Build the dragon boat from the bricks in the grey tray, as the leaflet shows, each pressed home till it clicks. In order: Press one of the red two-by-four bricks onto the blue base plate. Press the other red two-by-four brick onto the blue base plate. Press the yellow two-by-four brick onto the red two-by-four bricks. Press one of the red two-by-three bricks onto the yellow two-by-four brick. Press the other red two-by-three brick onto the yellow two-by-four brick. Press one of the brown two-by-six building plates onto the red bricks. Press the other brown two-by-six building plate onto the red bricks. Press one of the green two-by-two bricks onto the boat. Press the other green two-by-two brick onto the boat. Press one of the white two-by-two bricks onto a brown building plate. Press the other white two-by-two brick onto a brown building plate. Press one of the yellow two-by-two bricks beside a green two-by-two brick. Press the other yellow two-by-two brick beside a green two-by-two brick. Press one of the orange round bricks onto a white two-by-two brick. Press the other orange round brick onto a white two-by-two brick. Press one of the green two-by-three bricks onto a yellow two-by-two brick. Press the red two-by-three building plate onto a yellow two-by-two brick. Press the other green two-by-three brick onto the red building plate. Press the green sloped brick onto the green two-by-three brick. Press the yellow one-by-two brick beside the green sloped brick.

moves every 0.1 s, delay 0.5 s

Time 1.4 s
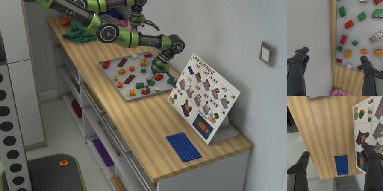C534 R520787691500600500595500532126t500425646i512574647m488574647e458701674 L504776811545588515417548472126t500575645i512426647m488426647e411713779

R497498499 L499499500
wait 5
L498499499
hold
hold
R499499500500500499500 L497500500t500499500i500501500m500501500
R501502499501500495500 L489504502500502501500t500491500i500509500m500509500
R504505499503501490500 L479510505499504502500t500488500i500512500m500512500
R503505497505502483500 L467516508499506504500t500489500i500511500m500511500
R502502495507503477500 L460520509498509506500t500489500i500511500m500511500
R496494492508503473500 L456522510499511508500t500489500i500511500m500511500
R490484490508503471500 L456522510499513509500t500489500i500511500m500511500
R482474488508503470500 L456522510499515510500t500489500i500511500m500511500
R473461486508503469500 L455524511500516510500t500489497i500511496m500511496
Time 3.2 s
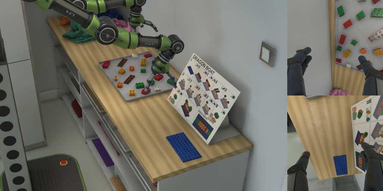C534 R521788691506600502595494532126t500425646i512574647m488574647e453708673 L501778811544589514415546474112t500565646i512436647m488436647e408716779

R465450484509503469500 L453525512501518511500t500489493i500511492m500511492
R461445484508502472500 L450527512501518513500t500488487i500513486m500513486
R462446485507502476500 L449526512501519515500t500488486i500512487m500512487
R468456488505501482500 L448528512501518517500t500489491i500511492m500511492
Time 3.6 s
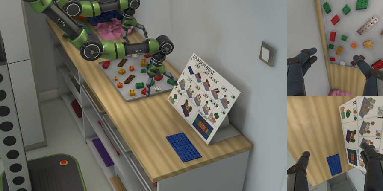C534 R521786689534594509590465527126t500425646i512574647m488574647e431726666 L487785815538592507409539484086t500552646i512449647m488449647e401720780

R477467492503501487500 L448528513502517517500t500489496i500510497m500510497
R486480495 L448529512502515516500t500491498i500506499m500506499
L449528512502513515500t500494499i500506499m500506499
R497496499 L455524510502509511500t500496498i500503499m500503499
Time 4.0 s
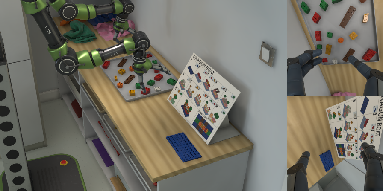C534 R511771684562577516574436520126t500425646i512574647m488574647e405736658 L472793818527596501404527502055t500537637i512465636m488465636e395723780

L462520508501506508500t500498500i500502500m500502500
L475513505501503505500t500497499i500502499m500502499
L486506502t500500501i500501500m500501500
L494502501501500501500
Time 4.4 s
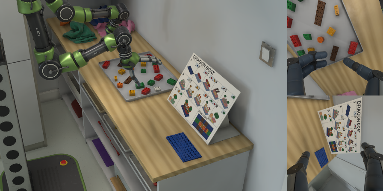C534 R505760682573566518564425516126t500425646i512574647m488574647e395737656 L455803822509600499403509521032t500525630i512476631m488476631e391725780

hold
hold
hold
hold
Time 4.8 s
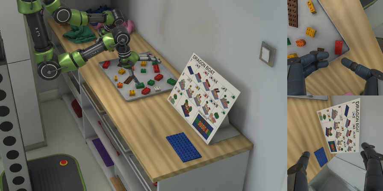C534 R504760682573566518564425516126t500425646i512574647m488574647e395737656 L443809825500600499404500528026t500521629i512479630m488479630e388727780

hold
R498499499 L498498499
hold
R498499499
hold
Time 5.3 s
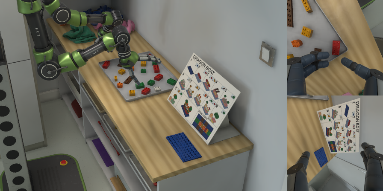C534 R504760682573566518564425516126t500425646i512574647m488574647e395737656 L443809825500600500404500528026t500522630i512479630m488479630e388727779

L499499499
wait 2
R499501500 L499501499
R499507500e501508500 L499507500e502507501
R499516500e501517500 L499516500e502516501
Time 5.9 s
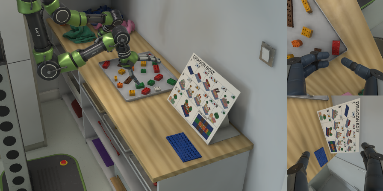C534 R504760682573566518564425516126t500425646i512574647m488574647e395737656 L442809825500600500404500528026t500522630i512479630m488479630e387728779

R499525499e500525500 L499525500e502523501
R499529499e500527500 L500529500e503526501
R499528499e501528500 L500528499e502527501
R499521500e502525500 L500521499e501525500
R499512500
hold
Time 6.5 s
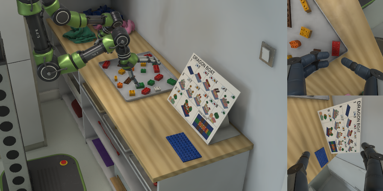C534 R504764682573566518564425516126t500425646i512574647m488574647e395741656 L442813825500600500404500528026t500522630i512479630m488479630e387732779

hold
R499500499
hold
L499500500
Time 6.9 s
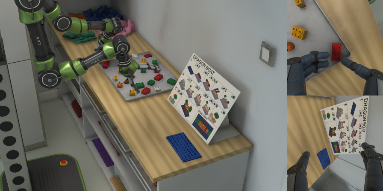C534 R504772682573566518564425516126t500425646i512574647m488574647e394748656 L442821825500600500404500528026t500522630i512479630m488479630e388738779

hold
L499503502
L498507504500499500500
L498515506500498500500
L499522506
L499524505500498499500
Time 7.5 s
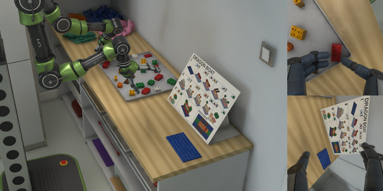C534 R504772682573566518564425516126t500425646i512574647m488574647e395750656 L442822825500600500404500528026t500522630i512479630m488479630e387740779

L499522503
L499516501
hold
hold
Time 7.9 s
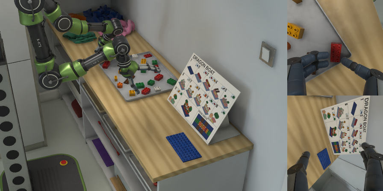C534 R504772682573566518564425516126t500425646i512574647m488574647e395750656 L442826826499600500404500526026t500522630i512479630m488479630e390739781

hold
hold
Lt500498500i500501501m500501501
Lt500495500i500504501m500504501
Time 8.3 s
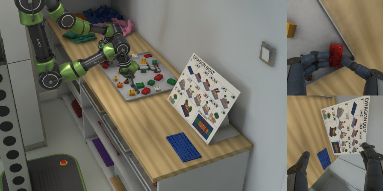C534 R504772682573566518564425516126t500425646i512574647m488574647e395750656 L442832827500600500403500525026t500522630i512479630m488479630e392737783

L499498499t500495500i500505500m500505500
Lt500495500i500505500m500505500
Lt500495500i500505500m500505500
Lt500500499i500505500m500505500
Lt500499499i500501499m500501499
Lt500496498i500502498m500502498
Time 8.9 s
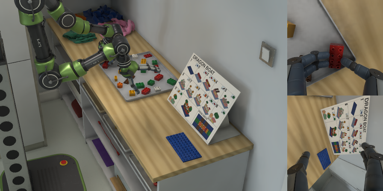C534 R504772682573566518564425516126t500425646i512574647m488574647e395750656 L442832827500600500403500525021t500519630i512481631m488481631e393736784

Lt500493497i500502498m500502498
L499499500t500493496i500504498m500504498
hold
Lt500494497
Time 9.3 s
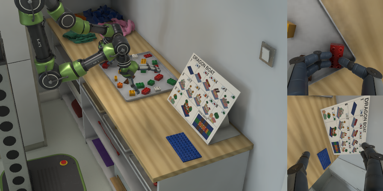C534 R504772682573566518564425516126t500425646i512574647m488574647e395750656 L442832827500600500403500525015t500516630i512485631m488485631e393736783

hold
hold
L500488499
L501477498500501500500
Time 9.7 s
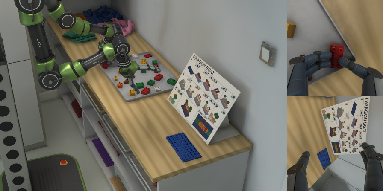C534 R504772682573566518564425516126t500425646i512574647m488574647e395750656 L442832827500600500403500525015t500516629i512484631m488484631e393736783

L506465494500507500500
L514460488500514500500
L527460478500525500500
L541463468500536500500
L550467461500545500500
L555470458500550500500
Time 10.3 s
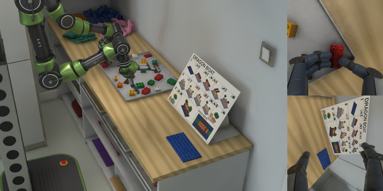C534 R504772682573566518564425516126t500425646i512574647m488574647e395750656 L443828827500600500403500526015t500516629i512484631m488484631e390738782

L555472458500553500500
L555474458500554500500
L555474458500554500500
L556473457500554499500
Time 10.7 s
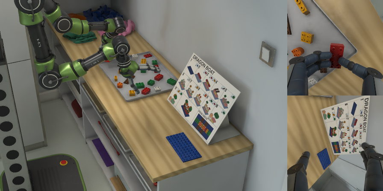C534 R504772682573566518564425516126t500425646i512574647m488574647e395750656 L452816820500600500415501552015t500516629i512484631m488484631e391739775

L558472455500553499500
L558472455500552499500
L557473457500546499500
L551476461500539499500
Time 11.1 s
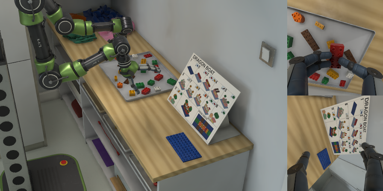C534 R504772682573566518564425516126t500425646i512574647m488574647e395750656 L470807807499600499458500591015t500516629i512484631m488484631e395738769

L541480468500529499500
L530485476500519499500
L518490486500511499500
hold
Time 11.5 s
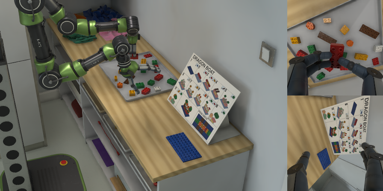C534 R504772682573566518564425516126t500425646i512574647m488574647e395750656 L489798793499600500516501599015t500516629i512484631m488484631e402735764

hold
hold
hold
hold
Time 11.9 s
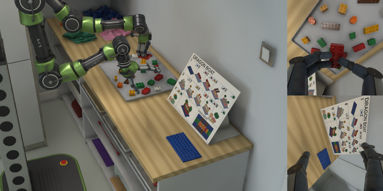C534 R504772682573566518564425516126t500425646i512574647m488574647e395750656 L502793784499600500545500590015t500516629i512484631m488484631e408731762

hold
hold
hold
hold
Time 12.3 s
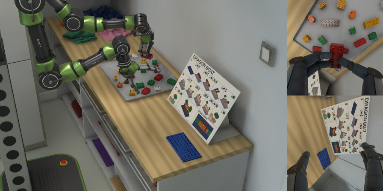C534 R504772682573566518564425516126t500425646i512574647m488574647e395750656 L504792782500600500549500587015t500516629i512484631m488484631e409730762

B501499497
B503498488
B506495476
B509492463
L500500499 B511489451
B513487440
B515485432
B517483427
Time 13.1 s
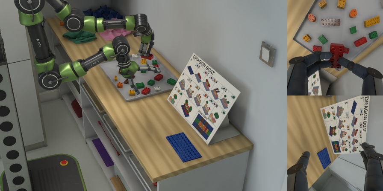C534 R504772678573566516564425515126t500425646i512574647m488574647e395750654 L506792779500600500550500586015t500516629i512484631m488484631e413730759

B518482423
B518482421
B517483421
B517483425
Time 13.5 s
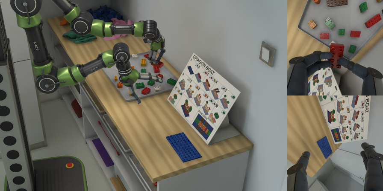C534 R506772652575566505566425505126t500425646i512574647m488574647e393750644 L523792751500600500563500578015t500516629i512484631m488484631e428730745

B516484430
B514486438
B511489447
B509491459
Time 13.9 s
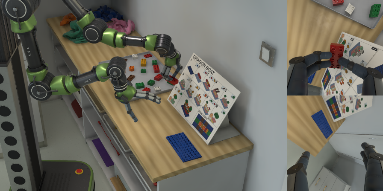C534 R500772613574566488566425490126t500425646i512574647m488574647e388750630 L539792705500600500579500562015t500516629i512484631m488484631e446730721

B507494471
B504497484
hold
hold
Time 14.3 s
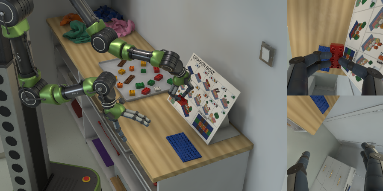C534 R488773581570566474562425477126t500425646i512574647m488574647e382750621 L544792664500600501589500545015t500516629i512484631m488484631e455730699

hold
hold
hold
hold
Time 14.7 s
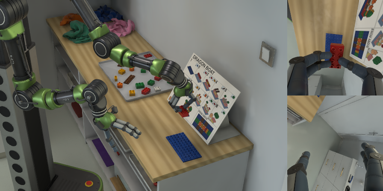C534 R482773569568566469560425473126t500425646i512574647m488574647e380750618 L544792648500600501592500538015t500516629i512484631m488484631e457730692

R499501500 L499501501
R499506501e501507499 L499506501e501506499
R499514502e501515499 L499514502e501514499
R499522502e501523499 L499522501e502522499
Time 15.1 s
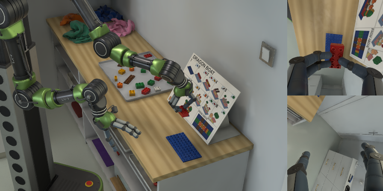C534 R482772570568566469560425473126t500425646i512574647m488574647e380750618 L544792649500600500592500538015t500516629i512484631m488484631e457730692

R499530501e500527500 L499530501e502525499
R499533500e500528500 L499533500e502526499
R499532500e500528500 L499532501e502526499
R499529501e501528500 L499528501e502526499
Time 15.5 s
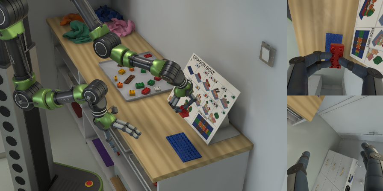C534 R482774570568566469560425473126t500425646i512574647m488574647e380751618 L544793649500600500592500538015t500516629i512484631m488484631e457731692

R499526501e502528499 L499526501e502526499
R499526501e502528499 L499526501e501527499
R499526501e502528499 L499526501e501527499
R500527501e502528499 L499527501e501527499
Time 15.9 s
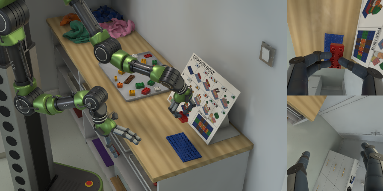C534 R482783570568566469560425473126t500425646i512574647m488574647e380760618 L544803649500600500592500538015t500516629i512484631m488484631e457740692

R500527501e502528499 L499528501e502527499
R499526501e502528499 L499526501e501527499
R499521501e503528499 L499521501e501527499
R499513500e503520498 L499513501e501520499
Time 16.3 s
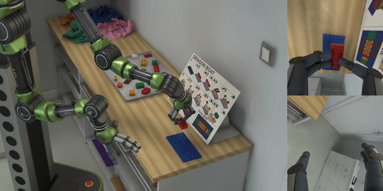C534 R482792570568566469560425473126t500425646i512574647m488574647e380769618 L544812649500600500592500538015t500516629i512484631m488484631e457749692

hold
hold
hold
L499495495
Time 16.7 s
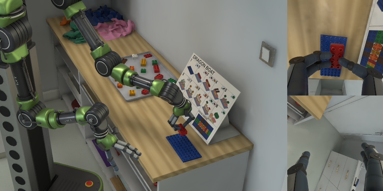C534 R482800570568566469560425473126t500425646i512574647m488574647e380776618 L544820649500600500592500538015t500516629i512484631m488484631e457756692

L498490490500501500500
R499500501 L498491485
L497496485
L498505489
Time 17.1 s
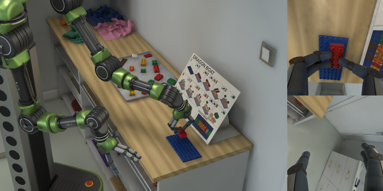C534 R482803570568566469560425473126t500425646i512574647m488574647e380781618 L544823649500600500592500538015t500516629i512484631m488484631e457761692

L498511494
L498511498
hold
hold
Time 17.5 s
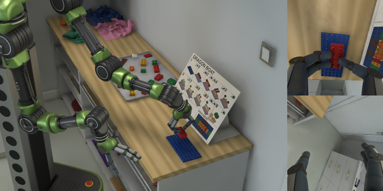C534 R482804570568566469560425473126t500425646i512574647m488574647e380781618 L544821645500600500593500538015t500516629i512484631m488484631e458760690

hold
hold
L499505502
L499510502
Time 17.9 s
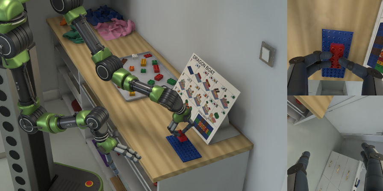C534 R482804570568566469560425473126t500425646i512574647m488574647e380781618 L544824643500600500593500538015t500516629i512484631m488484631e458759688

L499513502
L500512501
L500509501
L500505501
hold
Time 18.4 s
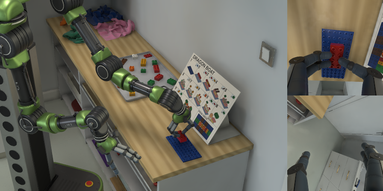C534 R482804570568566469560425473126t500425646i512574647m488574647e380781618 L543825643500600500593500538015t500516629i512484631m488484631e459759688

hold
hold
hold
hold
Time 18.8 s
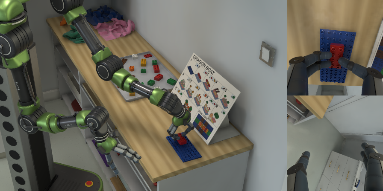C534 R482804570568566469560425473126t500425646i512574647m488574647e380781618 L544829644500600500593500538015t500516629i512484631m488484631e459758688

L499501500
L499502500
L499503500
L499503501
L498504501
L498505501
L497510502500500501500
L496516503
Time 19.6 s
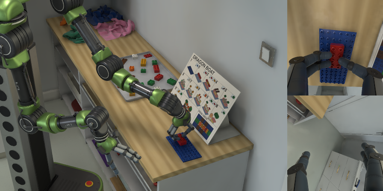C534 R482804570568566469560425473126t500425646i512574647m488574647e380781618 L544830643500600500593500538015t500516629i512484631m488484631e459758688

L495520504501500502500
L494522505
L494520504
hold
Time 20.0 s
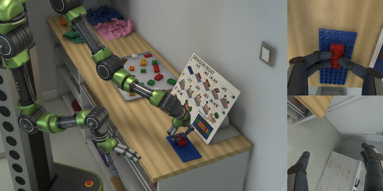C534 R482804570568566469560425473126t500425646i512574647m488574647e380781618 L544831643500600500593500538015t500516629i512484631m488484631e460757688

hold
hold
hold
L496508503500500502500t500492498i500507498m500507498
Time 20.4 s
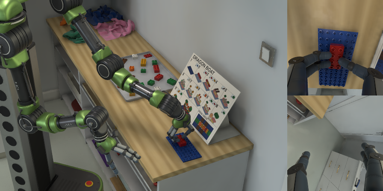C534 R481803570568566469560425473126t500425646i512574647m488574647e380781618 L544832643500600501593500538015t500516628i512484630m488484630e460756687

L498499501500501501500t500490497i500508498m500508498
L498497501
Lm500509497
L498498501499500500500i500509496
hold
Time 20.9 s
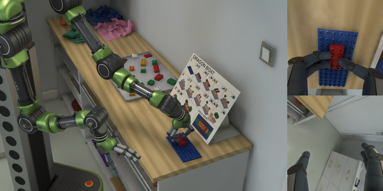C534 R481803570568566469560425473126t500425646i512574647m488574647e380781618 L544832643500600501593499538015t500516627i512484629m488484629e461756687

hold
L499499501500500500500
hold
R500498501 L499498501
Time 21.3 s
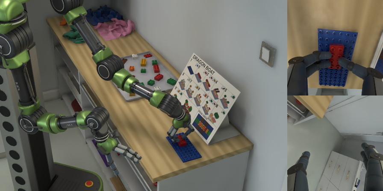C534 R482804570568566469561425473126t500425646i512574647m488574647e380781618 L544832643500600501593500537015t500515629i512484631m488484631e460758688

R500494501e501494499 L499494500e502493499
R499487501e501488499 L499487501e502486499
R499480501e501480500 L500479500e502477499
R499473501e502475499 L499472501e501474499
R499467501e503473499 L499466501e501472500
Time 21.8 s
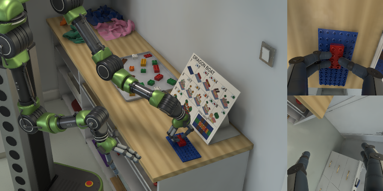C534 R482804570568566469560425473126t500425646i512574647m488574647e380781618 L543832643500600500593500537015t500516629i512484631m488484631e459758688

R499466501e503472498 L499465501e500472500
R499468501e503472499 L499467501e501471500
R499471501e502472499 L499470501e501471499
R500473500e501472499 L499472501t500489494i500508497e502470499
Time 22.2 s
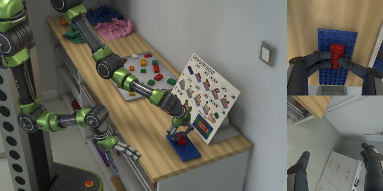C534 R482799570568566469560425473126t500425646i512574647m488574647e380776618 L543827643500600500593500537015t500516629i512484631m488484631e459753688

R499472501e501472499 L499472501e502470499
R499472501e501472499 L499472501e502470499
R499471501e501472499 L499471501e502470499
R499471501e501472499 L499471501e502470499
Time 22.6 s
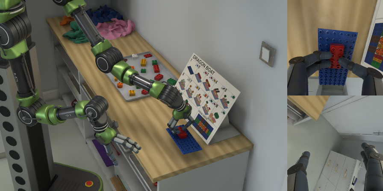C534 R482789570568566469560425473126t500425646i512574647m488574647e381767618 L543817643500600500593500537015t500516629i512484631m488484631e459744688

R499472501e501472499 L499471501e502470499
R499471501e501472499 L499471501e502470499
R499472501e501472499 L499471501e502470499
R499472501e502472499 L499471501e502470499
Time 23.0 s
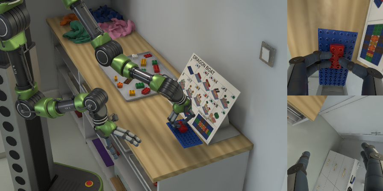C534 R482780570568566469560425473126t500425646i512574647m488574647e381758618 L543808643500600500593500537015t500516629i512484631m488484631e459735688

R499472501e501472499 L499472501e502470499
R499474501e501472500 L499474501e502470498
R499478501e500472500 L499478501e503469498
R499485501e500479500 L499484501e503476498
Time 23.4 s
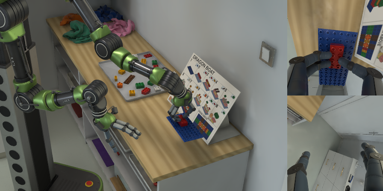C534 R482771570568566469560425473126t500425646i512574647m488574647e381749618 L543799643500600500593500537015t500516629i512484631m488484631e459726688

hold
hold
hold
hold
